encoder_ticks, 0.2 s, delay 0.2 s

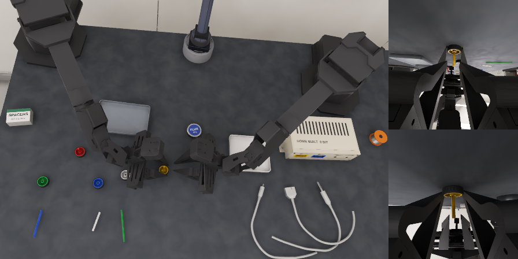R joints 35 37 92 70 43 -108, 436 -48 15, -1 77 -64, -100 -2 -1, 29. L joints 41 39 82 68 40 -95, 434 -17 51, 2 -80 -60, 100 3 -1, 19. Camera 695 -54 844, -43 8 -90, -11 98 14
2446,2467,3093,2847,2532,818,29,2516,2486,2982,2823,2498,966,19

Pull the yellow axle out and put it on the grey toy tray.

2447,2467,3093,2848,2532,818,19,2522,2503,2963,2830,2491,966,19
